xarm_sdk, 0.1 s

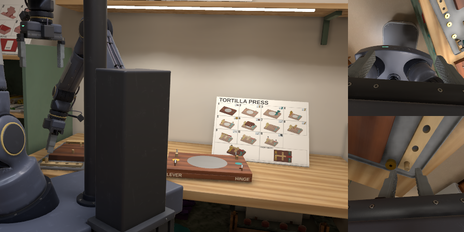R 494 -176 69, 9 24 -97, -93 36 0, 32. L 304 -53 404, 0 0 -100, 0 -100 0, 110. Base. Camera -648 466 436, 62 -76 -17, -77 -64 4
right.set_servo_cartesian([494.1, -176.2, 69.0, 179.9, 14.8, -111.4])
right.set_gripper_position(250)
left.set_servo_cartesian([304.3, -52.8, 403.5, -179.9, 0.1, 0.0])
left.set_gripper_position(850)
base.move(0.0, 0.0, 0.0)

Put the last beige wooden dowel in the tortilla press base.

right.set_servo_cartesian([494.3, -173.5, 60.3, 179.9, 14.8, -111.3])
left.set_servo_cartesian([304.6, -52.8, 403.4, -179.9, 0.1, 0.0])
